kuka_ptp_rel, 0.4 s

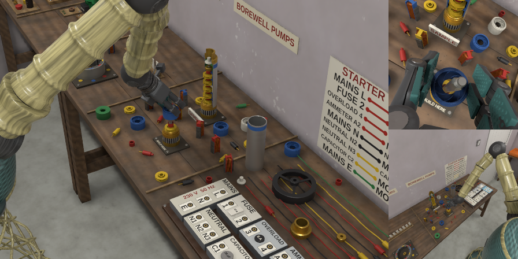R joints 140 27 20 132 -137 -38 121, 682 -196 159, 61 1 -79, 1 -100 0, 51. Torso joints 639. Base. Camera -387 -1409 1248, 56 58 -59, 72 -70 -1

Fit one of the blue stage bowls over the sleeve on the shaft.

PTP_REL {A1 -2.95, A2 0.93, A3 0.76, A4 -0.32, A5 -2.53, A6 -1.83, A7 1.02}
GRIP(41.4)
